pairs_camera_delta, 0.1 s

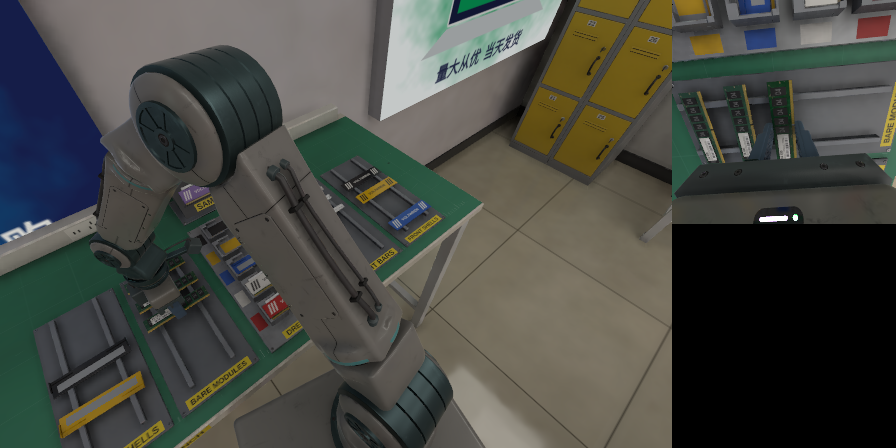R -335 171 693, 0 65 76, 64 58 -50, 30. Base. Camera 674, 0 -65 -76

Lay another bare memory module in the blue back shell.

position x=+24 y=-32 z=-2 rotation rx=+0.5 ry=+0.4 rz=-0.3 grip=-9
